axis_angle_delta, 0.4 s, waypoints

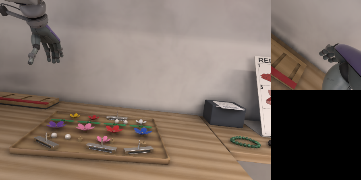R 776 365 173, 0 0 -100, 99 12 0, 93, tips 15 -22 116, 21 115 111, 4 117 116, -13 118 112, -28 113 90. Base. Camera 103 -103 225, 97 18 -16, 20 -98 9

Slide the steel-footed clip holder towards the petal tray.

position: -0.1 -0.2 0.2; rotation: 0.77 -0.60 -0.23 0.1; thumb: 0.0 0.0 0.0; index: 0.0 0.0 0.0; middle: 0.0 0.0 0.0; ring: 0.0 0.0 0.0; little: 0.0 0.0 0.0
base: 1.9 2.1 -0.1
